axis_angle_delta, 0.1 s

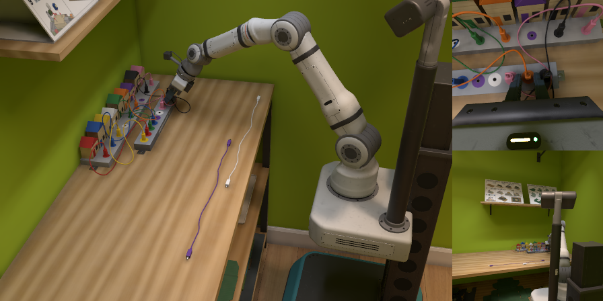R 748 -168 47, 57 4 -82, 7 -100 0, 22. Base. Camera 44 1519 1080, 23 -79 -57, -96 -27 -1

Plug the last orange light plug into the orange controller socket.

position: -0.3 -0.1 0.4; rotation: 0.91 0.11 0.41 0.1; gripper: 2.2
base: 0.0 0.0 0.0
